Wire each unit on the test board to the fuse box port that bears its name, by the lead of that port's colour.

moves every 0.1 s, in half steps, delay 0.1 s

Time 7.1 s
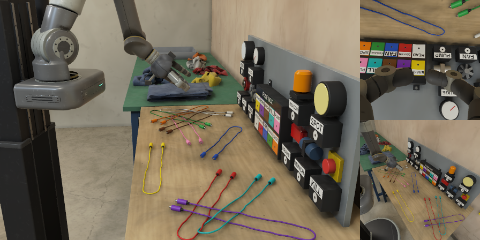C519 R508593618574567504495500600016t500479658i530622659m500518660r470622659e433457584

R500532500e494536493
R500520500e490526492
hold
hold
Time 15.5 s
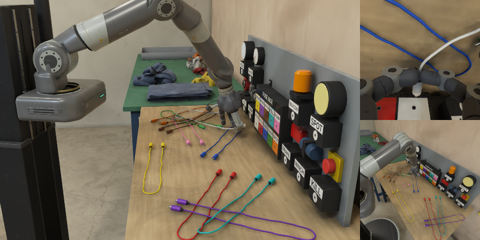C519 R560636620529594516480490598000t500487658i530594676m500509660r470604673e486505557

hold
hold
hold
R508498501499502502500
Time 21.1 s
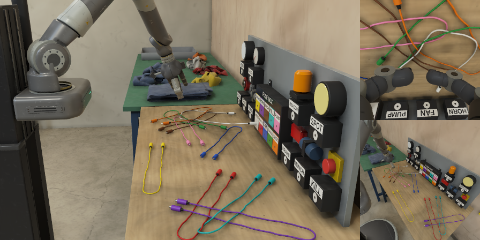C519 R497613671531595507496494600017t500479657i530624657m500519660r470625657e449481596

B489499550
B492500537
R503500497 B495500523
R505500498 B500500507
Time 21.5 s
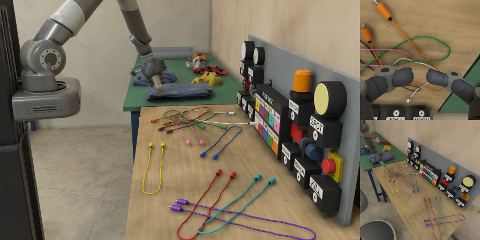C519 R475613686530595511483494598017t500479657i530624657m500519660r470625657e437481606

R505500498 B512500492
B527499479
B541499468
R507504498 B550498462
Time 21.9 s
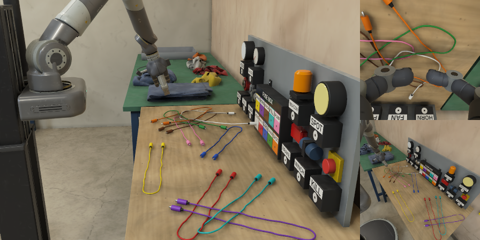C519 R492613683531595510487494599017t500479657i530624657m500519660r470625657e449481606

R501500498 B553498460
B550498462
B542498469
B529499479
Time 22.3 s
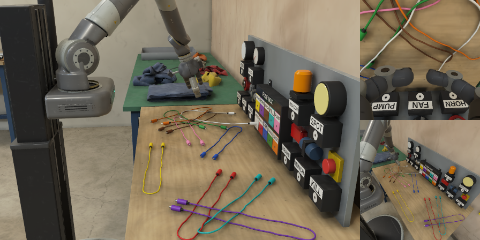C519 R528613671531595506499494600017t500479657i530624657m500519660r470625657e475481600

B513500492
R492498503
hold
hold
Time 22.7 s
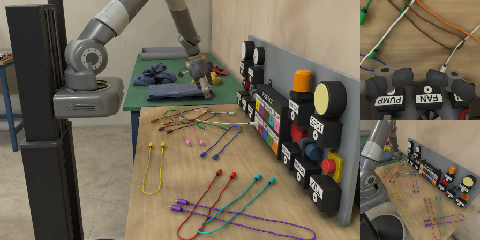C519 R532613671531595506500494600017t500479657i530624657m500519660r470625657e479481600

R503500497
hold
hold
hold
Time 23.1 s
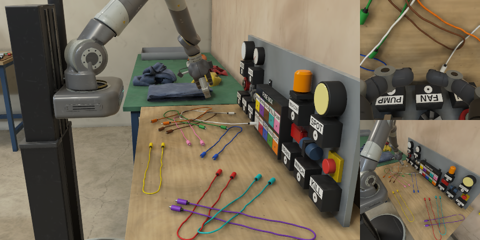C519 R532613670531595506500494600017t500479657i530624657m500519660r470625657e479481599

hold
R515504512
R531510527500502500500
R551518541498504499500
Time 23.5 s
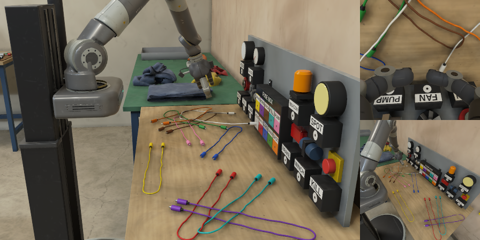C519 R535613672531595506501494600017t500479657i530624657m500519660r470625657e480482600

R564522552498504499500
R569526556500504500500
R567528555500504500500
R557528547
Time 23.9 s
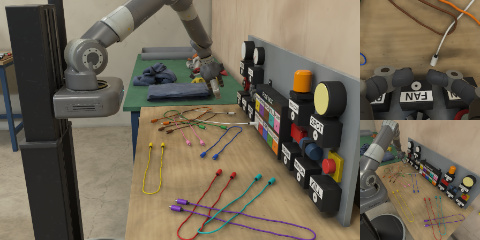C519 R548619683531595503504495600017t500479657i530624657m500519660r470625657e487495608

R545526538501502498500
R531522525
R520520514
R509512505
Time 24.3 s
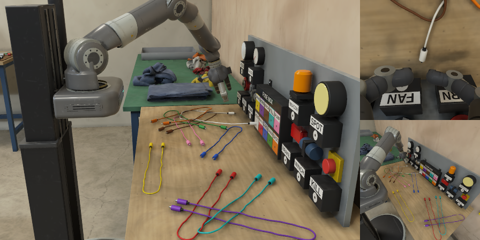C519 R557624690531595502506496600017t500479657i530624657m500519660r470625657e491509615

R501504503501500498500
hold
R500498500
hold
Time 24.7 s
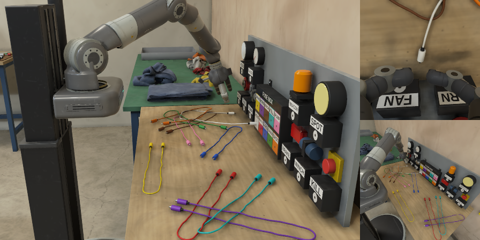C519 R558625691532595502506495600017t500479657i530624657m500519660r470625657e492511616

hold
R502516505501496498500
R507534511501492498500
R508552512499492497500
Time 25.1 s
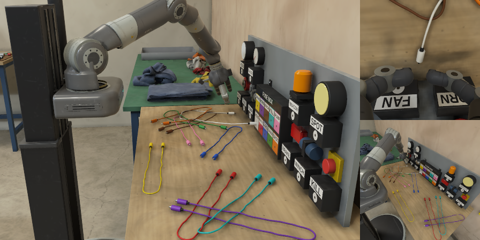C519 R558629692532595504503495600017t500479657i530624657m500519660r470625657e492513616

R507560509501494498500
R502558505
R502546501500498500500
R501532498
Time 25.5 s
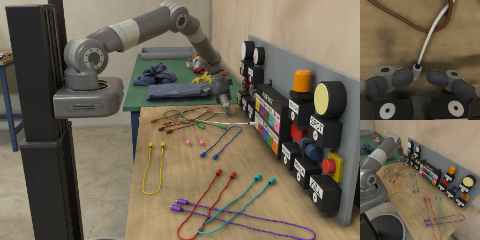C519 R560641693533594504500496600017t500479657i530624657m500519660r470625657e494522619

R500520500
R500510500
hold
Rt500500501
hold
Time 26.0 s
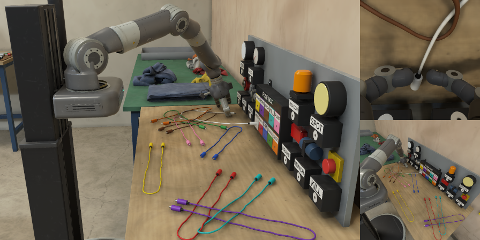C519 R560643693533594504500496600017t500479657i530624657m500519660r470625657e494524620

Rt500503501m500496500
Rt500504501m500495500
Rm500495500
Rt500504501m500495500
Rm500495500
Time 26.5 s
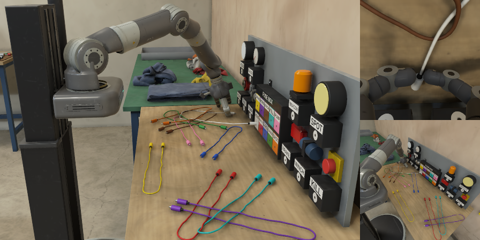C519 R560643693533594504500496600007t500483657i530624657m500514660r470625657e494524620

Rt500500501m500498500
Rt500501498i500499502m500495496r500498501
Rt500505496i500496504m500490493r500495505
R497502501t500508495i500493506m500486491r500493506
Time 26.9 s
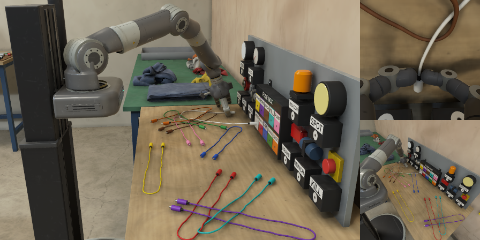C519 R560644693533594504500496600004t500484657i530625657m500511659r470623658e494524620

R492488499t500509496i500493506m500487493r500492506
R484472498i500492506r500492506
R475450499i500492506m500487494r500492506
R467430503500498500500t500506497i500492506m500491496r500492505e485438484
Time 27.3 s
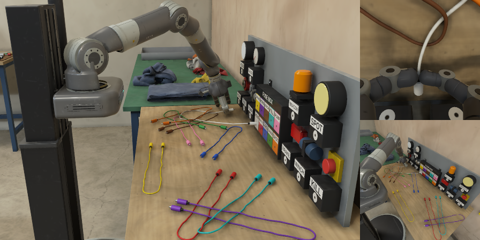C519 R556638693533594505500495600000t500485657i530615664m500509658r470613666e492517619

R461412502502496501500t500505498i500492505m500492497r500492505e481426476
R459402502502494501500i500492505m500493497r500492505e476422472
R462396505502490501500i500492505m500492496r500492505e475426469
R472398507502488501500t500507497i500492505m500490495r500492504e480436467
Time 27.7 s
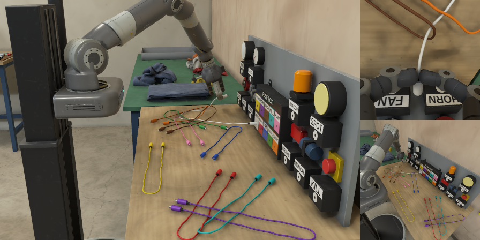C519 R548617694533594508494493600000t500485657i530606671m500509659r470603672e487501613

R496404509502488501500t500508496i500492505m500488494
R519414512504486501500t500509495i500493503m500487492r500496502
R533430510504486501500t500510494m500485491r500496501
R535450509504488501500t500508496m500488494r500498501
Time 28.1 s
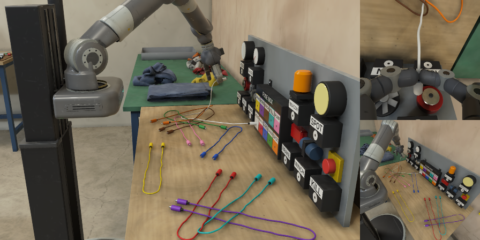C519 R549600696532594513485491598000t500486657i530597675m500508659r470597675e486494608

R534470506t500505497i500502499m500492496r500502499
R529488502502498501500t500503499i500507497m500496498r500508496
R516498502i500511494r500511494
Ri500510494r500511494
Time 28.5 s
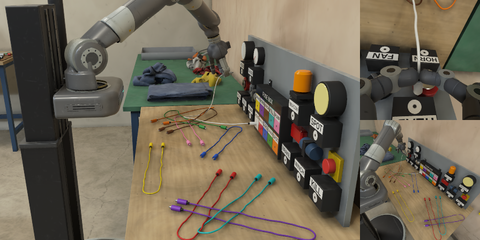C519 R556595697530594516481489598000t500486658i530601673m500509660r470600674e488495605

Ri500506497r500506497
Ri500502499
hold
R502498501r500499500
R508498501499500502500
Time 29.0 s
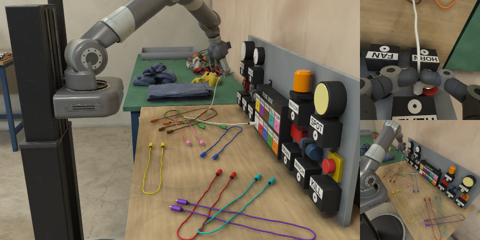C519 R556595697531594516481489598000t500486658i530608669m500509660r470608669e489495606

R515498499499498504500
R525496501499498504500
R532496501499500504500
R529498502499500504500
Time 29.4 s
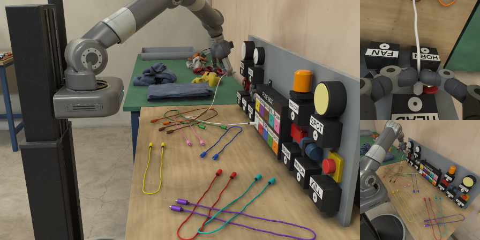C519 R560594698528595516480490597000t500486658i530608669m500509660r470607669e491500607

R525498501
R521498501
R519498501
R517494506
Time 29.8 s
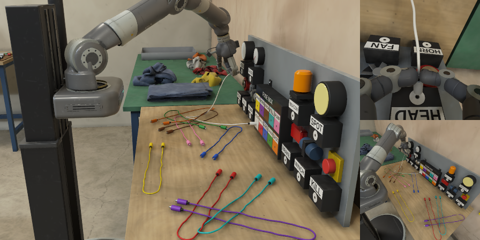C519 R565594698527595515480490598000t500486658i530608669m500509660r470607669e493504608

R515488510
R521488508r500501500
R526490504i500501499r500502499
R532490501i500502498r500503499
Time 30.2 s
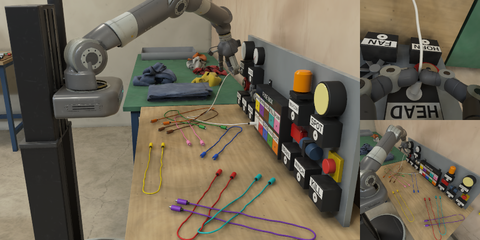C519 R567593700526595515481490598000t500485659i530608669m500509660r470608669e493507611

R536490501i500503498r500503498
R534494500i500504498m500495498r500503498
R535494498i500504498
R527494497t500505498m500495498r500502498
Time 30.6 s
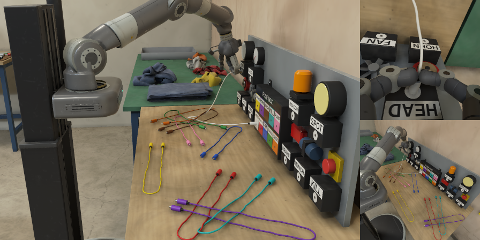C519 R567593701525596515481490598000t500485658i530611667m500508659r470611667e493509612

R517494496i500499500m500494497r500501500
R508494495t500506497i500498501r500499501
R501494498i500497502r500497502
R500496500t500504498i500500501m500496498r500501499
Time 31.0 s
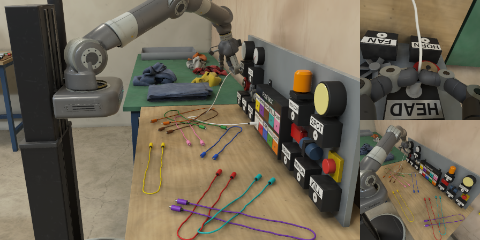C519 R567592700527595515481490598000t500485658i530612667m500508659r470613666e493506610

Ri500501499r500501499
R502498501i500502498r500502498
hold
Ri500503498r500502499
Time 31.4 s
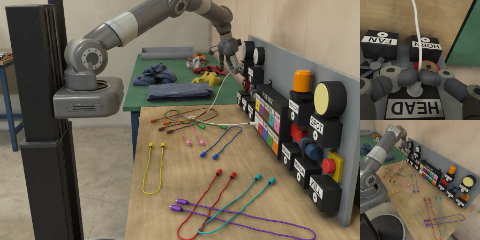C519 R567592700527595515481490598000t500485658i530612667m500508659r470612667e493506610

R500498500t500501498i500504497m500499499r500504497
R497498501t500497499i500508494m500505500r500508494
R497496501t500494500i500510492m500509501r500510492
R496490499t500494500m500510501
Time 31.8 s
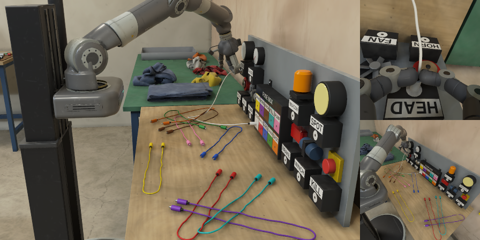C519 R567592700527595515481490598004t500484658i530619662m500511659r470619662e492505610

R493476497m500506500
R487464495t500498500m500503500
R468464484500508500500
R448476468497516501500
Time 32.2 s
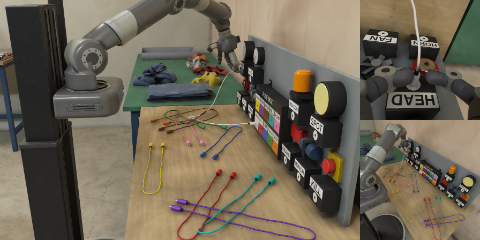C519 R565587700527595516480490597016t500479658i530624657m500518660r470625657e491502609

R436494448497526501500e470434465
R430510435497532503500
R425522431497534503500
R425526433497536503500
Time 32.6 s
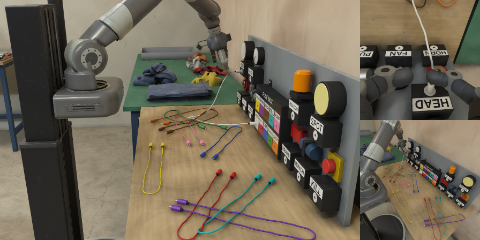C519 R552585689529595509498491600017t500479658i530624657m500519660r470625657e485488602

R425530433499536504500
R432536430499536504500
R447542425496538505500
R462546424496540505500
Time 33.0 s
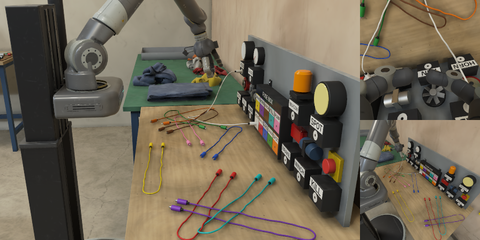C519 R535593672528596500529492595017t500479658i530624657m500519660r470625657e474476597

R483550425498540506500
R503552424498540506500
R524554430499538504500
R540554440499534504500
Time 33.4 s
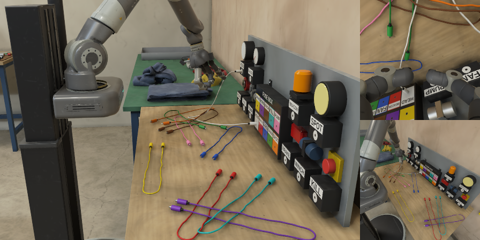C519 R532604655524597490557494582017t500479658i530624657m500519660r470625657e476477596

R544550452499526504500
R541542466499518502500
R534532479
R524524492501502498500
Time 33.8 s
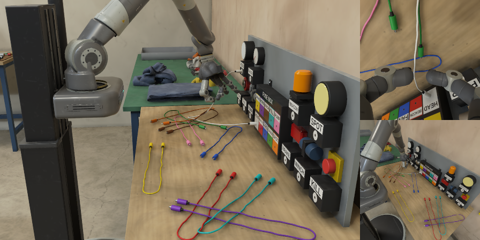C519 R541615646519597486571496571017t500479658i530624657m500519660r470625657e483483597

R514512497
hold
hold
R500498500
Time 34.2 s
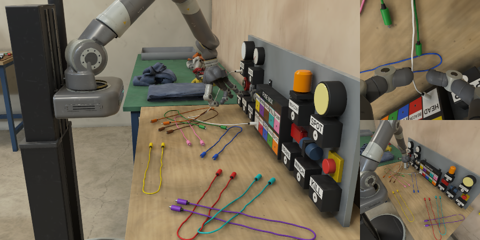C519 R544617645520597486571496571017t500479658i530624657m500519660r470625657e484484597

R500502500
R502518501498498499500e509510504
R503536499495496496500e512520513
R505554498494494493500e510528525
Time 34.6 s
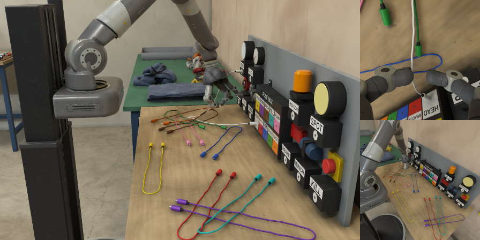C519 R544621645521596485570496572017t500479658i530624657m500519660r470625657e486487598

R504564500495492492500
R503568499496492494500
R503566499496494494500
R503558497
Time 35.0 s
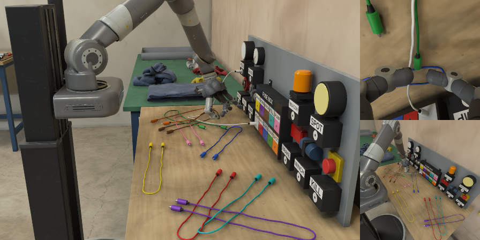C519 R545636644527595482566496575017t500479658i530624657m500519660r470625657e488495606

R500546500
R501532498
R500522500
R497510501
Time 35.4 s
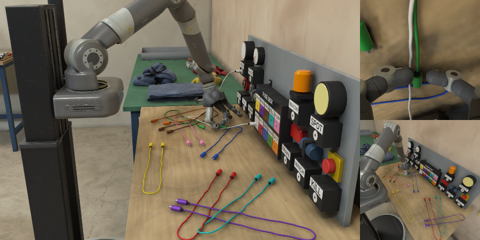C519 R546643644527594482565496575016t500479657i530624657m500519660r470625657e489499609

Rt500500501
hold
Rt500500502
Rt500499502m500496500
R499504502m500495500
R497502501503500499500m500495500
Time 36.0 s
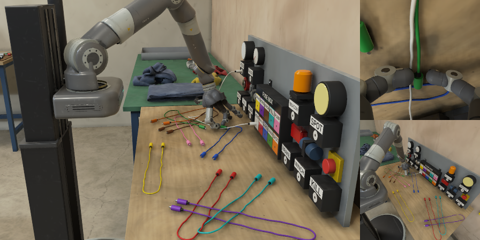C519 R546643644527594482565496576014t500480657i530624657m500517660r470625657e490500609

R497504501m500495500
R497508501t500499501m500495500
Rm500495500
R499506504m500495500
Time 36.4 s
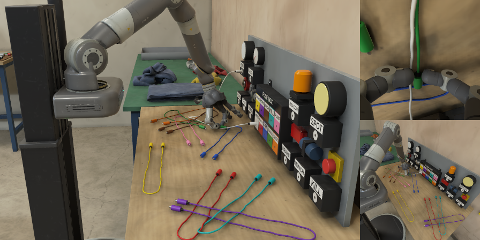C519 R546643644528594483565494576009t500480656i530624657m500512660r470625657e489499609

Rt500501501i500499501m500496498
Rt500506499i500494505m500491494r500496503
Rt500510497i500493506m500485490r500492506
Rt500511496i500492506m500484489r500493506
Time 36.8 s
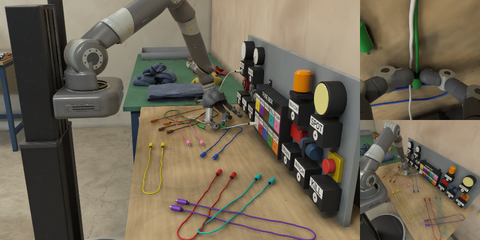C519 R546643644528594483565494576007t500480656i530621660m500510661r470622659e489499609

R497498503i500492506r500492506
R497490501i500492506m500483489r500492506
R500478500t500511495i500492506r500492506
R500470500i500492505r500492505
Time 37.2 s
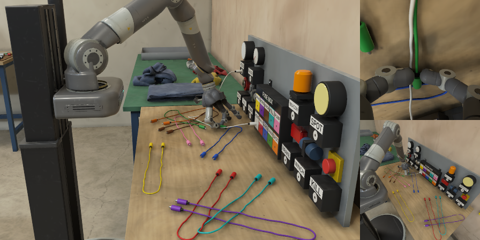C519 R545642644528595483565494576007t500480658i530615665m500510661r470613666e489498608

R500478500t500512494i500492505m500482489r500492505
Ri500492505r500493504
R500500500i500492505r500493504
Ri500492504
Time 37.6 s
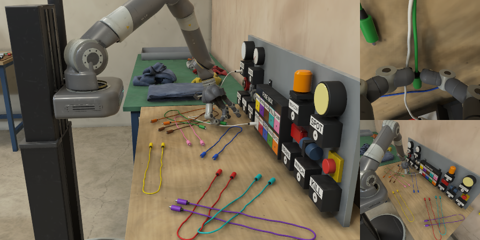C519 R545638644528595483565494576007t500480658i530604672m500510661r470603672e488496607

R498496499
R496480500i500496502r500497501
R493458502501496498500i500497501
R488436504501486498500i500497501r500498501
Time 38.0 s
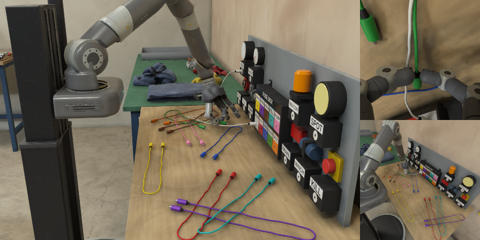C519 R545635645528594483565494576007t500480658i530597675m500510661r470598675e486492606

R483424504500478500500r500497501
R482418508500468500500
R482418513502460501500
R488422515502456501500
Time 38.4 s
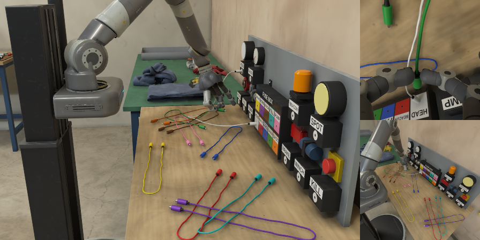C519 R541618646532594490548493587007t500480658i530594676m500510661r470595676e478479597

R499428515502452501500
R517434517502450501500
R535440520504452501500t500509496m500487492
R544450521504454501500
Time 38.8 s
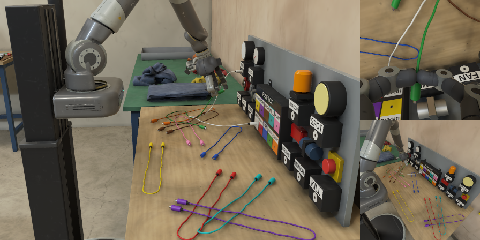C519 R541604650533594502518492598000t500484656i530594676m500505658r470595676e476473588

R545460517502458501500m500486492
R546472515502466501500t500509496m500485491
R545484511502474501500
R540496507502486501500
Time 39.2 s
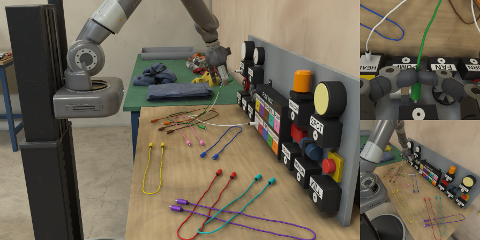C519 R552595655530594514484490598000t500485657i530594676m500505660r470595676e483476578

R533500504t500510495m500484490
R516500502
R504500500
R500500500
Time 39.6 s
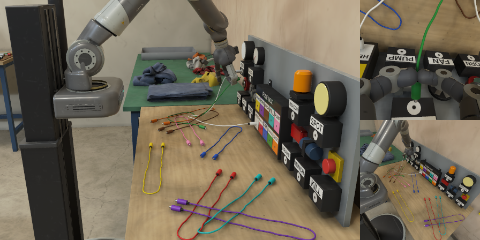C519 R558595655529594516480489597000t500485658i530594676m500505660r470595676e485478578

hold
R502500501
R508504501499500502500e515512495
R516508502500500506500e526522495
